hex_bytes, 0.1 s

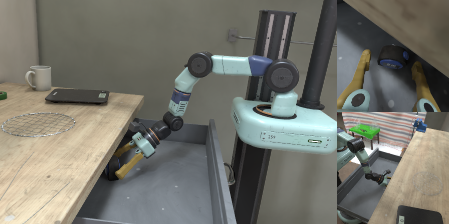R -127 438 798, -74 59 -32, -40 1 92, 100. Camera 473, 2 30 95, 100 -8 0

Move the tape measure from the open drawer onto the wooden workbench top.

806805837821800805666
